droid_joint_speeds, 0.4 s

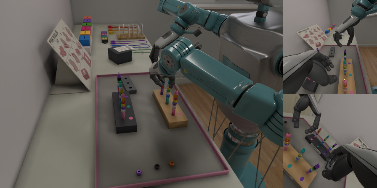R joints 119 38 -88 134 71 -90 90, 442 -95 186, 0 0 -100, 99 12 0, 28, tips 15 25 124, 24 68 126, 6 69 125. L joints 100 45 -77 104 112 -63 13, 473 76 183, -40 -26 -88, -60 80 5, 24, tips 15 -29 124, 23 -68 126, 6 -67 125. Torso joints 203. Base. Camera 686 693 547, -17 -83 -54, -98 18 3

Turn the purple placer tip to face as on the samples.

[-0.14, 0.75, 0.12, -0.05, 0.23, 0.58, -1.37, 0.71, 0.000, 0.000, 0.000, 0.000, 0.000, 0.000, 0.000, -0.002, 0.001, 0.18, 0.67, -0.02, 0.53, -0.43, -0.08, -0.03, 0.72, 0.000, 0.000, 0.000, 0.000, 0.000, -0.003, 0.000, 0.000, 0.000, -0.002, 0.000, 0.000, 0.000]
